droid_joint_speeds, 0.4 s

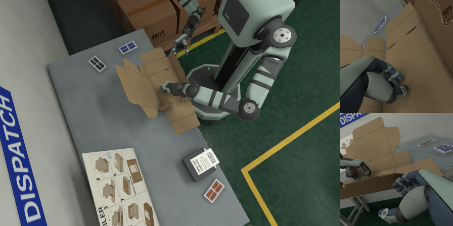R joints 54 49 32 131 -81 17 -75, 318 -89 38, 28 90 -34, 95 -30 -1, 49, tips 12 9 104, 18 70 105, 3 70 105, -10 70 102. L joints 71 42 93 99 46 5 -109, 478 77 14, 1 -1 -100, -38 92 -1, 11, tips 14 -29 103, 18 -52 104, 3 -53 104, -10 -55 102. Torso joints 721. Base. Camera 691 459 977, -16 -26 -95, -89 45 3

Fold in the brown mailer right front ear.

[0.12, 0.14, 0.11, -0.01, 0.30, 0.01, 0.17, 0.38, 0.000, -0.005, 0.000, 0.000, 0.004, 0.000, 0.000, 0.005, 0.000, 0.000, 0.003, 0.000, 0.00, 0.00, 0.00, 0.00, 0.00, 0.00, 0.00, 0.63, -0.004, 0.012, 0.002, 0.000, -0.006, 0.000, 0.000, -0.002, 0.000, 0.000, 0.000, 0.000, 0.001, 0.000, 0.000, 0.000]
